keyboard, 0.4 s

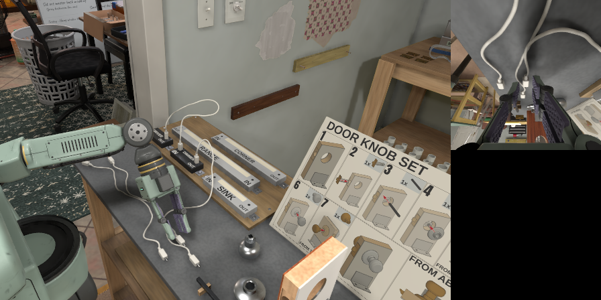R -93 625 578, 38 81 -45, 77 0 64, 24. Base. Camera 659, 2 56 83, 100 -4 0

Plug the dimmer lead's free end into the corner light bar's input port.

> a1 f5
